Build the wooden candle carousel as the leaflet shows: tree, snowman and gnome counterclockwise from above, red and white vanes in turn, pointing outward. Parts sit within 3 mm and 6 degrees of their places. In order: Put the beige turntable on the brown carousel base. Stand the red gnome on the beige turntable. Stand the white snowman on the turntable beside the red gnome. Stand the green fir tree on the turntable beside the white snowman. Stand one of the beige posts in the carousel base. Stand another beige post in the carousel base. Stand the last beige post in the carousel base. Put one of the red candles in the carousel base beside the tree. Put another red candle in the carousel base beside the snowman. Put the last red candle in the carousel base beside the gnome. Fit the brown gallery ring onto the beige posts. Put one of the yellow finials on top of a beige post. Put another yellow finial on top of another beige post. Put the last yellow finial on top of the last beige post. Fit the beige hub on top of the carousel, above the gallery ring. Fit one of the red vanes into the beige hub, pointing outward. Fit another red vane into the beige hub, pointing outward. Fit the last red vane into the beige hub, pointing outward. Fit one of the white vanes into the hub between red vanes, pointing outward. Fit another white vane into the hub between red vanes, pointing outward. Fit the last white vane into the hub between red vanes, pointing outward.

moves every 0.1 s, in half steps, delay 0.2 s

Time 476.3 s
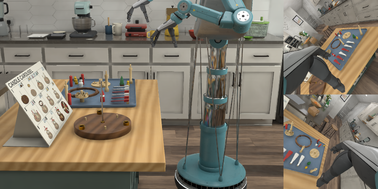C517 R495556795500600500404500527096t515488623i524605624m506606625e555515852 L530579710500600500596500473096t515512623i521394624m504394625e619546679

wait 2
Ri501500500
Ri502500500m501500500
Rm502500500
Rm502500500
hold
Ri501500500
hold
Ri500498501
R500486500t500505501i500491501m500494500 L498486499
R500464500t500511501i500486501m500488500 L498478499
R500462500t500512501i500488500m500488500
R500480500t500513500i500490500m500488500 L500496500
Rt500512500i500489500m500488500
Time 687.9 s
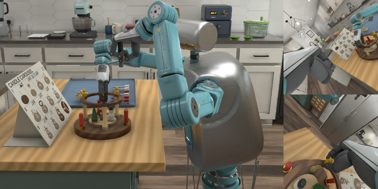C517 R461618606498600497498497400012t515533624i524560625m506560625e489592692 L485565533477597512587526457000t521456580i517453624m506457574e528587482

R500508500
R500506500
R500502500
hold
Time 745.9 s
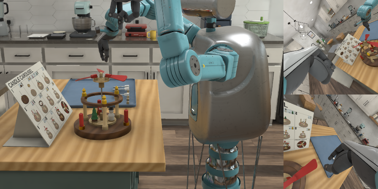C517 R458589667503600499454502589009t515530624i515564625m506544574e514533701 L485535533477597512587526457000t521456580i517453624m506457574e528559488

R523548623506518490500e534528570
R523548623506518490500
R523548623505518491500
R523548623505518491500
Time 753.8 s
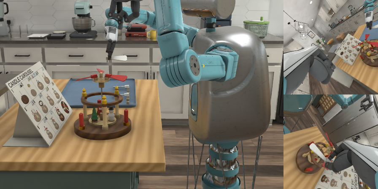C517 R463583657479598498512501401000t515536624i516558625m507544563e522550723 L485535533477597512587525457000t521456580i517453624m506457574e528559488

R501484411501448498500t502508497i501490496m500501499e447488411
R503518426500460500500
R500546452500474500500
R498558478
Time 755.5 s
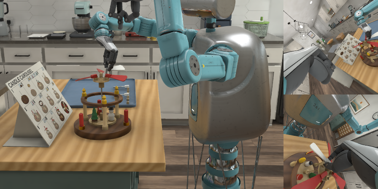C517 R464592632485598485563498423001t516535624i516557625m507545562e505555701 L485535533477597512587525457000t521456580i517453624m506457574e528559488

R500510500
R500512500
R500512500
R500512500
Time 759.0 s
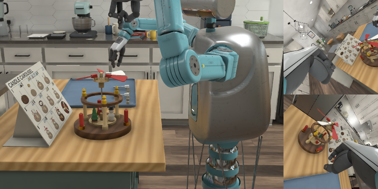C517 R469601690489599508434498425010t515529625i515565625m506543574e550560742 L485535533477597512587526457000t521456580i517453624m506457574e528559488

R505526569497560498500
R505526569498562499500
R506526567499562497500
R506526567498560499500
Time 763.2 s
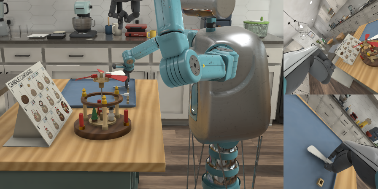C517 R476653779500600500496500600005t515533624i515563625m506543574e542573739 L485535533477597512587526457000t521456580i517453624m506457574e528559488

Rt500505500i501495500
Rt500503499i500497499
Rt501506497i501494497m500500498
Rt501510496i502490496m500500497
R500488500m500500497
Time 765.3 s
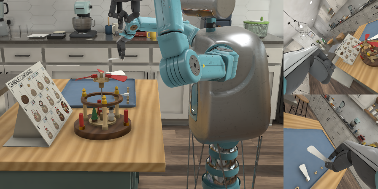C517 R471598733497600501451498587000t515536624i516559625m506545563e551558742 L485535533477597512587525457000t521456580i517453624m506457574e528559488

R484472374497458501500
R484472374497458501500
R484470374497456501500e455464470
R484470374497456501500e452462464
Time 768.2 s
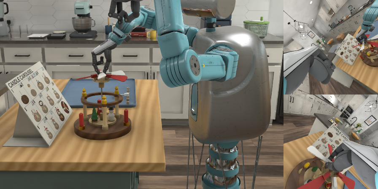C517 R458592617499600493401498486000t515536624i516559625m506545563e506543695 L485535533477597512587526457000t521456580i517453624m506457574e528559488

R500512500
R500510500
R500510500
R500510500
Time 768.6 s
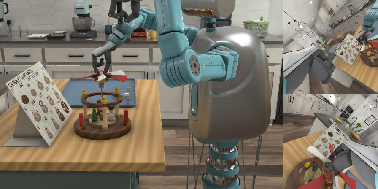C517 R458594617499600493401498486000t515536624i516559625m506545563e506544695 L485535533477597512587525457000t521456580i517453624m506457574e528559488

R500510500
R500508500
hold
hold
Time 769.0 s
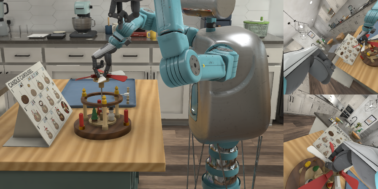C517 R458596617499600493401498487000t515536624i516559625m506545563e505545695 L485535533477597512587525457000t521456580i517453624m506457574e528559488

hold
R504500500500488500500e503498506
R508500502500476500500
R510500503500466500500
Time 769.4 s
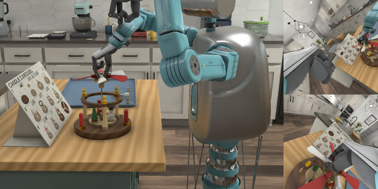C517 R458597617499600493401498485000t515536624i516559625m506545563e505545695 L485535533477597512587525457000t521456580i517453624m506457574e528559488

R510500506500462500500
R510500506500458500500
R510500506500454500500
R511500509500452500500t502510497i501492498e509514528
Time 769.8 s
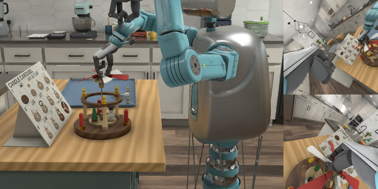C517 R461596618501600493410498457000t515537624i516559625m506545563e507548702 L485535533477597512587526457000t521456580i517453624m506457574e528559488

R510500510500450500500
R510500510500448500500
R509500512500446500500
R508500514500444500500
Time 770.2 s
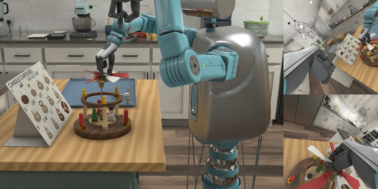C517 R463596620503600494431498427000t516537624i516559625m506545563e509552707 L485535533477597512587525457000t521456580i517453624m506457574e528559488

R508500514500444500500
R506502515501446498500
R504502514501448498500
R504500514500450500500
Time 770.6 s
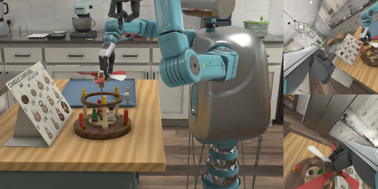C517 R465596623505600495461497408000t516537624i516559625m506545563e508557708 L485535533477597512587526457000t521456580i517453624m506457574e528559488

R501500514500452500500e487510479
R499500513500456500500
R499500511502460501500
R499502511502464501500
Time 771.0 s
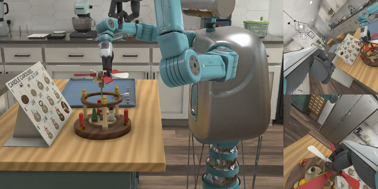C517 R465596626507600497496497400000t516537624i516559625m506545563e506562705 L485535533477597512587525457000t521456580i517453624m506457574e528559488

R500500509500470500500
R500500504500482500500
hold
hold
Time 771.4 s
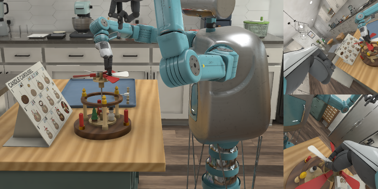C517 R465596628507600499521497402000t516537624i516560625m506545563e503563700 L485535533477597512587525457000t521456580i517453624m506457574e528559488

hold
Rt500506498i501493498
Rt500502499i500497499
Rt500499500i500501500
Rt500499500i500502500
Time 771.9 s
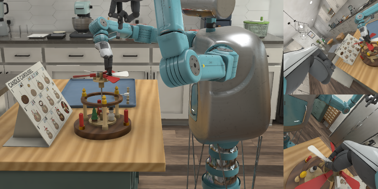C517 R465596628507600499522498402000t516537624i516560625m506545563e503564699 L485535533477597512587526457000t521456580i517453624m506457574e528559488

Rt500499500i500502500
Rt500498500i499502500
Rt500496500i499503500
Rt500496500i500502500m500500502
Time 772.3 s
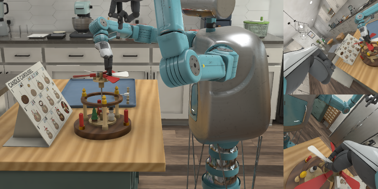C517 R465596628507600499521498402003t516535624i516562625m506545563e503564699 L485535533477597512587525457000t521456580i517453624m506457574e528559488

Rt500496500m500498504
Rm500499507
R500496500m500500504
R500476500m500500503
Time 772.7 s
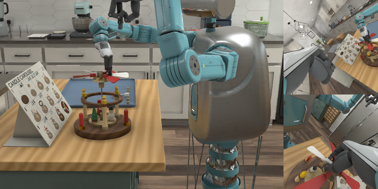C517 R465596628507600499521498402008t515531624i515564626m506543566e503564699 L485535533477597512587525457000t521456580i517453624m506457574e528559488

R500450500m500500502
R501424503m500500502e499454486
R499412513500506500500m500500502
R497438546500526500500m500500502
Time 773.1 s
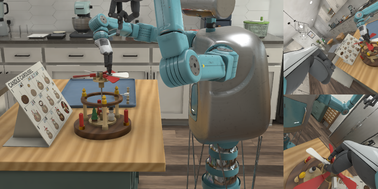C517 R465589628507600499521498402009t515530624i515564626m507543570e503558698 L485535533477597512587525457000t521456580i517453624m506457574e528559488

R495478582502548501500m500500502
R495510596502558501500m500500502
R496524589499560502500m500500502e561506592
R495532578499560502500
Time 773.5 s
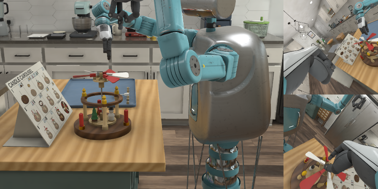C517 R464579640506600499497499400009t515530624i515564626m507543573e511555711 L485535533477597512587526457000t521456580i517453624m506457574e528559488

R497532571502558501500
R498534570502558501500
R497532567502560501500
R499532564500560500500
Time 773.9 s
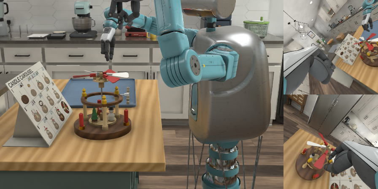C517 R463586657504600497455499411009t515530624i515564626m507543574e524558727 L485535533477597512587526457000t521456580i517453624m506457574e528559488

R501532560500558500500
R503530559502558501500
R503530559502560501500
R504528558502560501500e540502522
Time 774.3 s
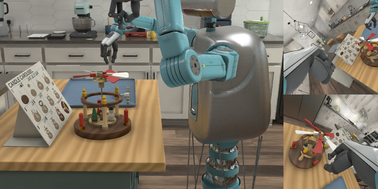C517 R463593670502600496421499438009t515530624i515564626m507543574e535560735 L485535533477597512587526457000t521456580i517453624m506457574e528559488

R506530558502560501500
R507528557502560501500
R509530558501560498500
R509530558501560498500
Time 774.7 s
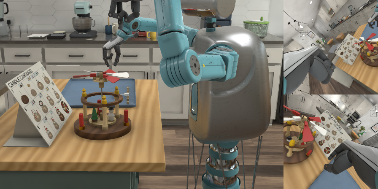C517 R463598681499600497404498473009t515530624i515564626m507543574e541561738 L485535533477597512587526457000t521456580i517453624m506457574e528559488

R512530557503558499500
R513530555503558499500
R514530556501560498500
R513530558500560500500
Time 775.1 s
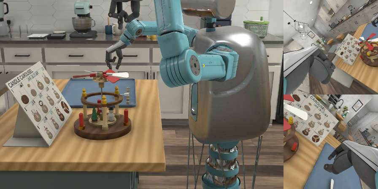C517 R466605695498600498402499522009t515530624i515564626m507543574e545564740 L485535533477597512587526457000t521456580i517453624m506457574e528559488

R515530559502560501500e500502500
R519532561503560499500
R519532561501560498500
R520536562501558498500
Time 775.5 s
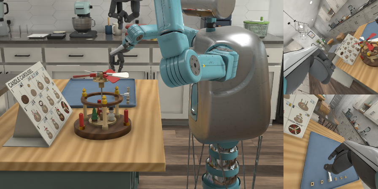C517 R468611706498600499418499557009t515530624i515564626m507543574e546565741 L485535533477597512587525457000t521456580i517453624m506457574e528559488

R521538565501558498500
R523542570501560498500
R523546573501560498500
R523552570501556498500
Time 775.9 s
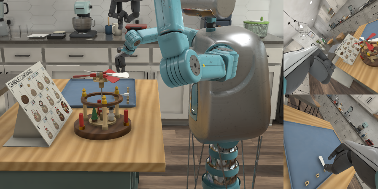C517 R473620722499600500455500589009t515530624i515564626m507543574e545567741 L485535533477597512587526457000t521456580i517453624m506457574e528559488

R521558565501550498500
R515562543501532498500e490508497
R505560519500514500500
R500548504
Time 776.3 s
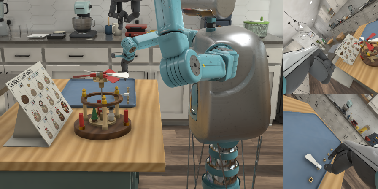C517 R478631736500600500493500600009t515530624i515564626m507543574e544570740 L485535533477597512587526457000t521456580i517453624m506457574e528559488

R500536500
R502520501
hold
hold
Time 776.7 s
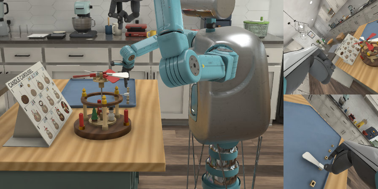C517 R478641737500600500496500600009t515530624i515564626m507543574e543572740 L485535533477597512587526457000t521456580i517453624m506457574e528559488

hold
R499516497t500497500i500502500
R500534496
R502544497
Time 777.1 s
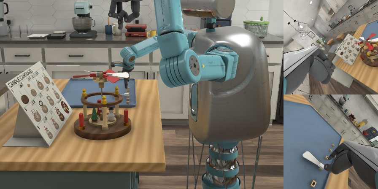C517 R478642737500600500496500600010t515529624i515565626m507543574e543572740 L485535533477597512587526457000t521456580i517453624m506457574e528559488

R500544500
R500536500
R500524500
R500512500
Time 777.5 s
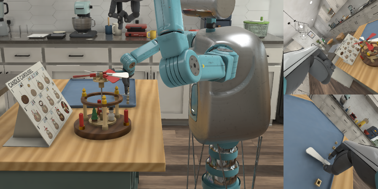C517 R478651737500600500496500600013t515527624i516566626m507543574e541575739 L485535533477597512587525457000t521456580i517453624m506457574e528559488

hold
hold
Rt500503500i500497500
Rt500505500i500495500
Ri500495500
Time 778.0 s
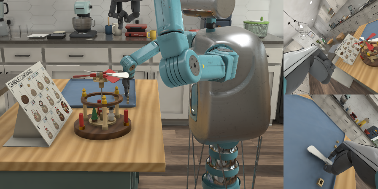C517 R478653737500600500496500600012t515527624i516566626m507543574e541576738 L485535533477597512587526457000t521456580i517453624m506457574e528559488

Rt500504500i500494500
Rt500503500i501494500
Rt500503500i501494500
Rt500504500i500499499
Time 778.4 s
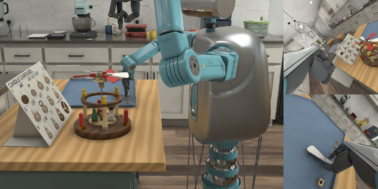C517 R478653737500600500496500600004t515533624i516559626m507543574e541576739 L485535533477597512587526457000t521456580i517453624m506457574e528559488

hold
Rt500502499i501493498
Rt500505498i502489497m500500498
Rt500509497i502485496m500500497
